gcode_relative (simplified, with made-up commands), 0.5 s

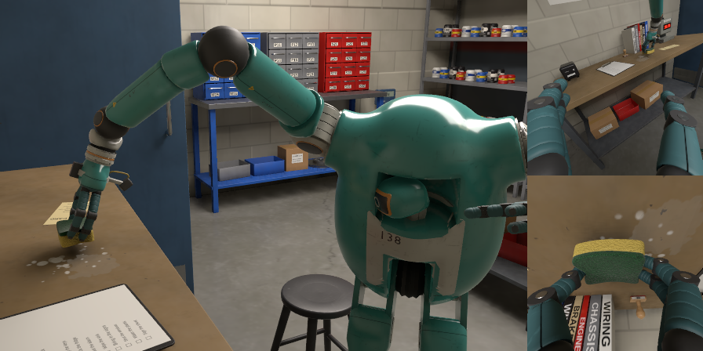R 360 -685 60, 29 -28 -91, 70 71 0, 75, tips 0 -51 145, 12 42 147, -12 41 147. L 398 113 187, 32 -94 -13, -92 -27 -29, 126, tips 0 75 145, 12 -74 147, -12 -74 147. Camera 1155 8 446, -91 -31 -27, -32 95 -1

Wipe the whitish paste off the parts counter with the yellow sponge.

T1 G91 G1 X-14.3 Y-69.2 Z-26.7 A0.0 B-0.6 C0.1 S59.7
T2 G91 G1 X0.0 Y-0.1 Z0.0
